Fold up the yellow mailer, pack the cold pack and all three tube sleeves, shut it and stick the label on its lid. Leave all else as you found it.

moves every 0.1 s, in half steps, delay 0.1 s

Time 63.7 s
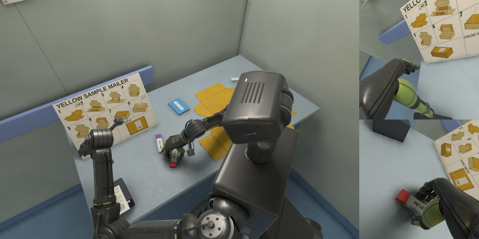C548 R483720385500600500400500508046t515516624i521577626m504577625r487578622l472580610e558701432 L410680362500600500588500452096t515512623i521394624m504394625r487393622l472396602e443671286

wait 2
R502494499
R502474499
R502452499
R500442500
R501444497
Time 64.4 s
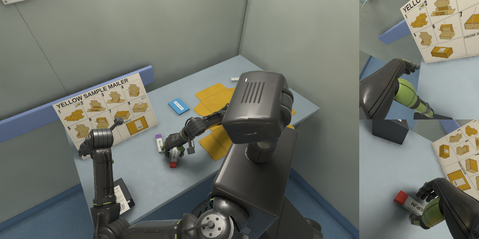C548 R483714385500600500400500509046t515517624i521577626m504577625r487578622l472580610e553699432 L410680362500600500588500452096t515512623i521394624m504394625r487393622l472396602e443671286

R502464499
R502486499
hold
hold
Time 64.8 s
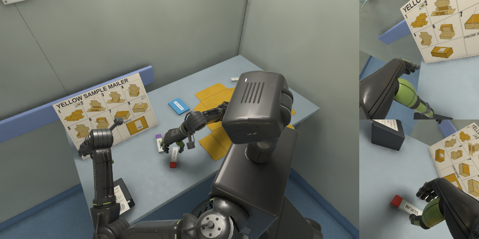C548 R483708385500600500400500509046t515517624i521577626m504577625r487578622l472580610e550698433 L410680362500600500588500452096t515512623i521394624m504394625r487393622l472396602e443671286

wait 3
R503500501
hold
R502498499
hold
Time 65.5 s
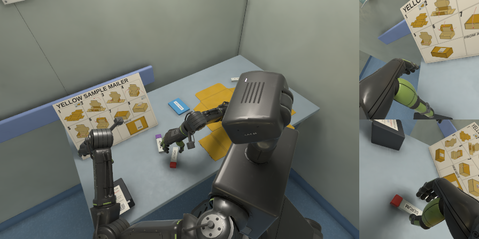C548 R483708385500600500400500509046t515517624i521577626m504577625r487578622l472580610e551698433 L410680362500600500588500452096t515512623i521394624m504394625r487393622l472396602e443671286

hold
B498499498
B491496492
B482492484
B472488475
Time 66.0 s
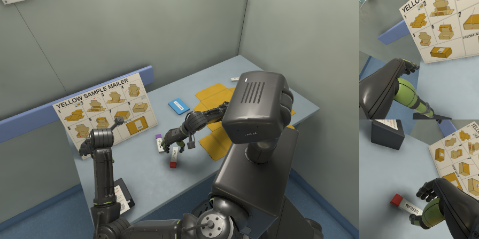C548 R485708386501600500401501510046t515517624i521577626m504577625r487578622l472580610e557698432 L412680364500600500587499451096t515512623i521394624m504394625r487393622l472396602e446671288

B463484467
B456481460
B449479453
B444478449
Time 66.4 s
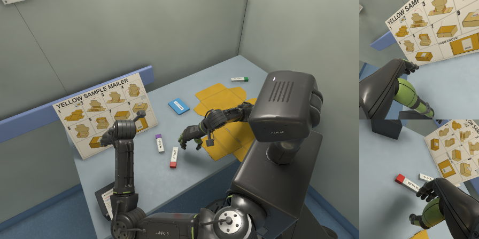C548 R511708390500600500402500520046t515517624i521577626m504577625r487578622l472580610e589698429 L436680376500600500582500442096t515512623i521394624m504394625r487393622l472396602e462671298

B439476445
B437475443
R502498499 B436475442
B438475443
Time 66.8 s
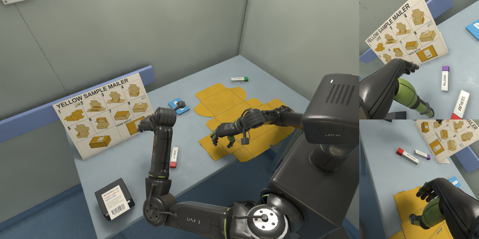C548 R551708392500600500407500536046t515517624i521577626m504577625r487578622l472580610e635698416 L474680391500600500571500429096t515512623i521394624m504394625r487393622l472396602e487671309

B440476446
B444478449
B449480454
B456482460
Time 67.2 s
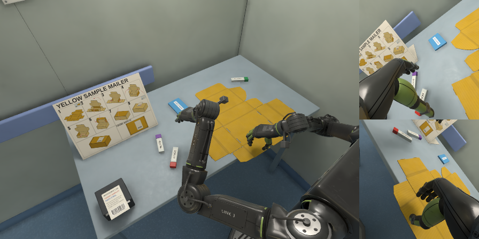C548 R589708387500600499414500551046t515517624i521577626m504577625r487578622l472580610e674698399 L513680398499600500559500419096t515512623i521394624m504394625r487393622l472396602e512671316

B464484468
B474488476
B483492484
B492497492
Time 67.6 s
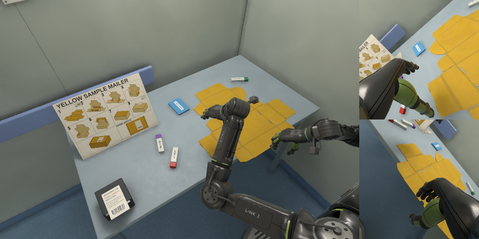C548 R610708382500600500419500558046t515517624i521577626m504577625r487578622l472580610e693698388 L536679399499600500551500414096t515512623i521394624m504394625r487393622l472396602e525671318

hold
hold
hold
hold
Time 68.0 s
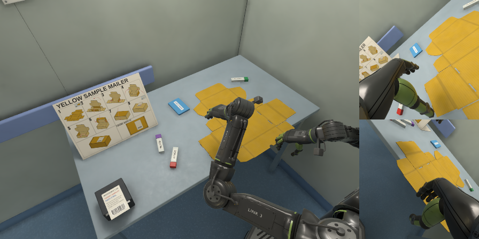C548 R610708381500600499419501559046t515517624i521577626m504577625r487578622l472580610e693698387 L536680400500600500551500414096t515512623i521394624m504394625r487393622l472396602e525671318

hold
hold
hold
hold
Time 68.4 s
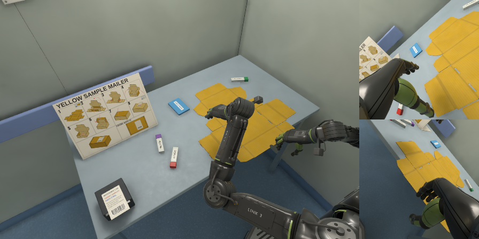C548 R611708381500600500419500559046t515517624i521577626m504577625r487578622l472580610e693698387 L537680400500600500551500414096t515512623i521394624m504394625r487393622l472396602e525671318

R505498541500506500500t500490500i500510500m500510500r500510500l500509500
R511496581498510499500t500478500i500522500m500521500r500520500l500519496
R514494601498512499500t500474499i500524499m500526500r501524500l500518494
R514496601498514499500m500518500
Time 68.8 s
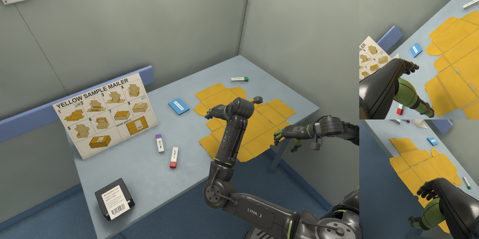C548 R612708392501600499422502563078t515501625i521594626m504593626r487593622l472594607e698694389 L536680400500600500551500414096t515512623i521394624m504394625r487393622l472396602e525671318

R512496600498514499500t500492498i500508498r500509499l500508496
R514494598498512499500
R514494598498512499500t500499500
R514496598500514497500r500501500
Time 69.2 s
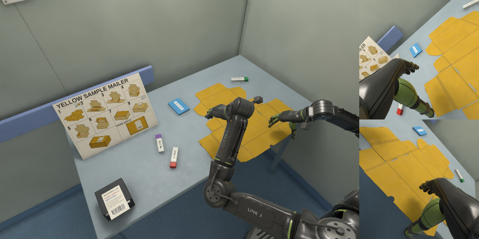C548 R615707414502600496428504570096t515488623i521606624m504606626r487606621l472604602e700690392 L537680400500600500551500414096t515512623i521394624m504394625r487393622l472396602e525671318

R512496600501514498500
R511494599500514500500 L500504500
R512494597498514499500 L495532514497500498500
R512496597500512497500 L488564531495498497500
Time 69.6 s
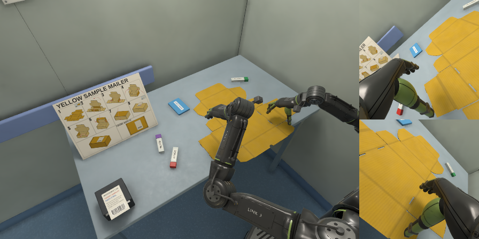C548 R618707436503600494436506577096t515488623i521606624m504606626r487607622l472604602e697686395 L536681400500600500551500414096t515512623i521394624m504394625r487393622l472396602e526672318

R512496600501512498500 L485582538493498495500
R511496599500514500500 L485584538493498495500
R511502591500514500500 L486582534495498497500
R509512580501512498500 L487584528497498498500
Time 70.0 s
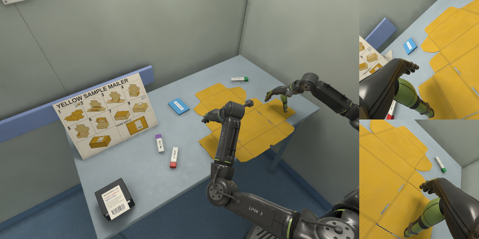C548 R621707458504600492444509582096t515488623i521606624m504606626r487607622l472604602e690681400 L533698408503600494552493415096t515512623i521394624m504394625r487393622l472396602e530677320

R506540553501508498500 L493586517498498499500
R503562524 L497584508
R501550506 L499552502
L501516498
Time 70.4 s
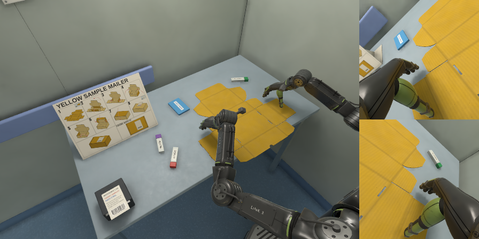C548 R622717468505600491448510585096t515488623i521606624m504606626r487607622l472604602e687682399 L532717412505600492552491415096t515512623i521394624m504394625r487393622l472396602e534683320

R500498497
hold
hold
hold
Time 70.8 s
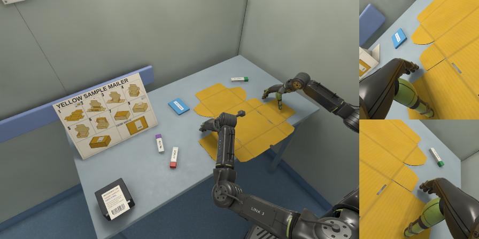C548 R622718468504600492448509585096t515488623i521606624m504606626r487607622l472604602e687682399 L532717412504600492552491415096t515512623i521394624m504394625r487393622l472396602e534683320

L500496497
hold
L498496496
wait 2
L501498498
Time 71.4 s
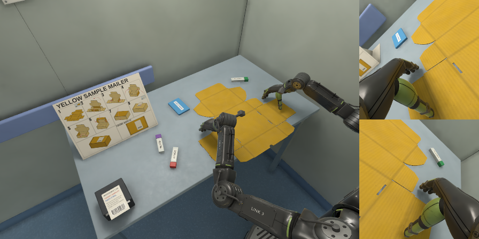C548 R622717468504600492448509585096t515488623i521606624m504606626r487607622l472604602e687682399 L532717412504600492552491415096t515512623i521394624m504394625r487393622l472396602e533683320

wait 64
R503498495 L502498497
R508500489 L505500496
R508500489500498500500 L505502496500498500500
R505500493
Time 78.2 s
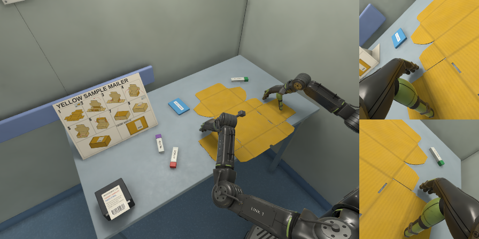C548 R623718466504600492447509584096t515488623i521606624m504606626r487607622l472604602e688683399 L532718412504600492553491416096t515512623i521394624m504394625r487393622l472396602e534683320

R502500497 L501500498
R501502498 L500502497
L500502497
R500502497 L500502497
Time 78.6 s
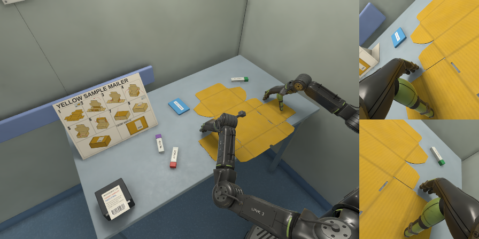C548 R623719466505600492447509584096t515488623i521606624m504606626r487607622l472604602e689683398 L533718412504600492553491416096t515512623i521394624m504394625r487393622l472396602e534684320

hold
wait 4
R501498498
R501500498 L500500497
R500502497 L500502497
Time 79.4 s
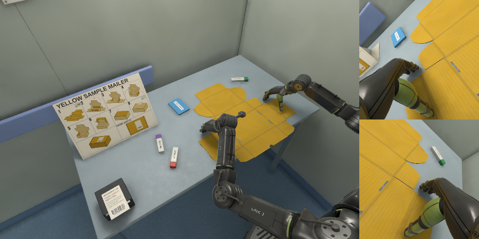C548 R623719466505600492447509584096t515488623i521606624m504606626r487607622l472604602e689683398 L533719412504600492553491416096t515512623i521394624m504394625r487393622l472396602e534684320

R500502497 L500502497
R500502497 L500502497
L501502498
R501500498 L501502498
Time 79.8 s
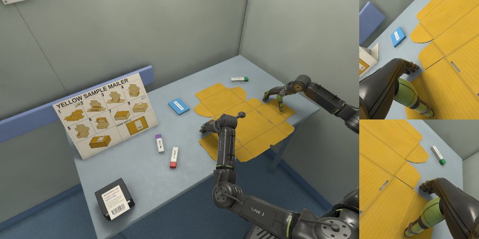C548 R623720466505600492447509584096t515488623i521606624m504606626r487607622l472604602e689684398 L532720411504600492553491416096t515512623i521394624m504394625r487393622l472396602e534684319

R501502498 L500502497
L500502497
hold
R498500499
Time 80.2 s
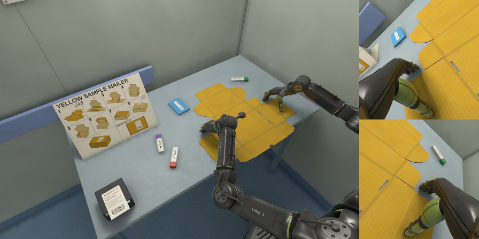C548 R623721466504600493447509584096t515488623i521606624m504606625r487607622l472604602e689684398 L532720412504600493553492416096t515512623i521394624m504394625r487393622l472396602e534684319

hold
Rm500501500
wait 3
Rm500502500
hold
hold
R499500494 L502502497
R499500487 L509502494
R500500483 L514502490
R500500480 L518502488
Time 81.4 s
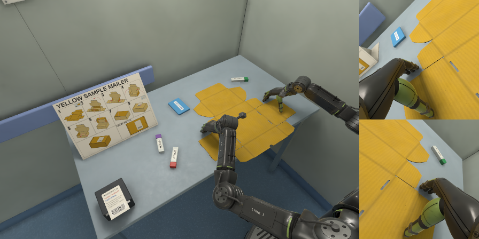C548 R623721465504600493447508584096t515488623i521606624m504609625r487607622l472604602e690685397 L534720411504600493553492416096t515512623i521394624m503392625r487393622l472396602e534685319

R507500473 L521502481
R519500460m501498500 L527502463m501502501
R530500448m500497500 L533502447m501503501
R535500441498502499500m500496500 L535502441
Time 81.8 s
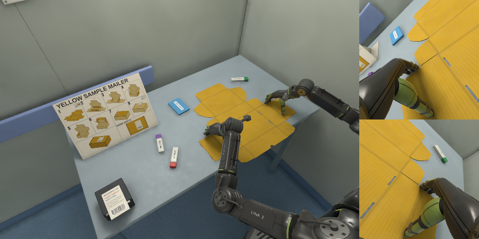C548 R627721457504600493447508584096t515488623i521606624m504609625r487607622l472604602e697687395 L539720405504600494553493416096t515512623i521393624m504391625r487393622l472396602e533688314

R530500440 L529502442498502499500m500504501
R518500444m500496501 L515502444m500504501
R500502448 L497502449m500504501
R479502450 L476504451497500498500i500501500m500504501
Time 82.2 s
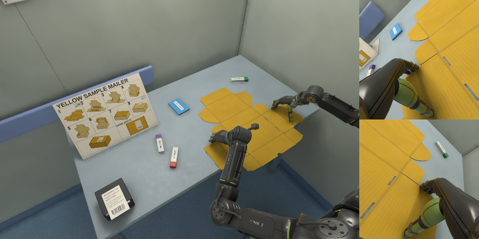C548 R630721446504600494448508585096t515488623i521606624m504607625r487607622l472604602e705690390 L543720394503600494553493415096t515512623i521394624m505393625r487393622l472396602e530691306

R464502450i501499500 L460504452
R453502449m501497501 L453504452m499504501
R449502451 L450504452
R449502451 L450504452i500499500m498503501
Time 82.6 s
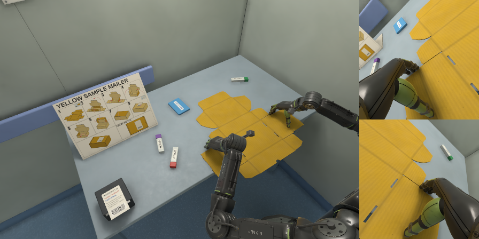C548 R622721436504600494448507585096t515488623i521605624m503606625r487607622l472604602e700693390 L534720384504600494552493415096t515512623i521395624m505395626r487393622l472396602e525691295

R459502458 L457504460497500498500
R476502475m502499501 L477504477m498501500
L493504490
Rm502499501
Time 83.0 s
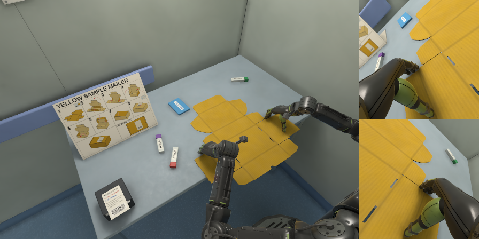C548 R616721431504600494448507585096t515488623i522605624m504605625r487607622l472604602e696694390 L528720379504600494552492415096t515512623i521394624m504395625r487393622l472396602e523690289

hold
Rm502500501 L500504497498500499500
Lm499500501e515518503
Le527534507
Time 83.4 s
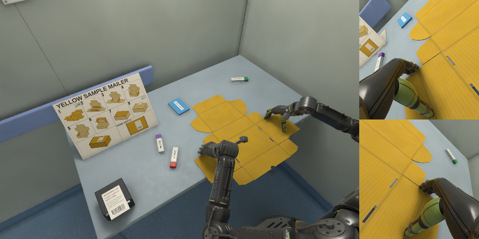C548 R617720431504600494448507585096t515488623i522605624m504605626r487607622l472604602e696694390 L528720379504600494552493415096t515512623i521394624m504395625r487393622l472396602e524691289

Rm502501500 Le532538510
Le526528509
Rm501501500 Lm499499500
hold
